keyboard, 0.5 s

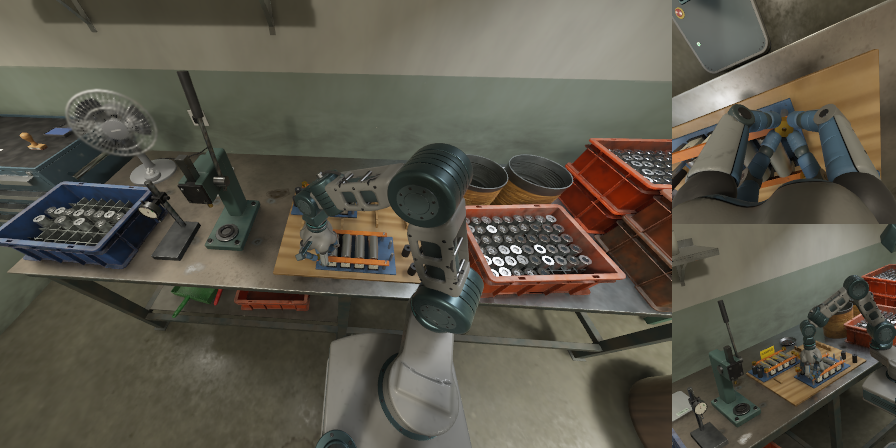R -52 644 396, 1 100 0, -34 0 94, 18, tips 0 -18 157, 19 0 156, 0 19 157, -18 0 157. Base. Head 4 50. Camera 1543, 0 77 64, 100 0 0

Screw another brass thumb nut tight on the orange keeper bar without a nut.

> e64 x15
